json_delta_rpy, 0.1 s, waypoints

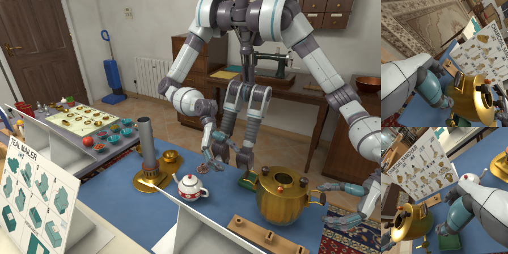R 568 258 99, -6 88 -46, 88 -17 -44, 78, tips 22 9 153, 30 107 155, 6 107 154. L 533 616 50, 30 -90 -33, -74 -43 52, 77, tips 21 -9 153, 30 -107 155, 6 -107 155. Base. Camera 1222 633 662, -66 -57 -49, -64 77 -4

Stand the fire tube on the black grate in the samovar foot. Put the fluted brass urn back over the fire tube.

{"right": {"position": {"x": 1.0, "y": 99.3, "z": -60.5}, "rotation": {"roll": 11.5, "pitch": 4.9, "yaw": -6.6}, "grip": 0.66, "thumb": {"thumb_x": 0.1, "thumb_y": -0.3, "thumb_z": 0.0}, "index": {"index_x": 0.0, "index_y": 0.2, "index_z": 0.0}, "middle": {"middle_x": -0.1, "middle_y": 1.0, "middle_z": 0.0}}, "left": {"position": {"x": 4.2, "y": -29.7, "z": -13.4}, "rotation": {"roll": -2.2, "pitch": 0.0, "yaw": 1.3}, "thumb": {"thumb_x": 0.1, "thumb_y": 0.2, "thumb_z": 0.0}, "index": {"index_x": 0.0, "index_y": -0.2, "index_z": 0.0}, "middle": {"middle_x": 0.0, "middle_y": -0.2, "middle_z": 0.0}}, "base": {"forward": 0.3, "left": -0.1, "turn_left": 0.0}}
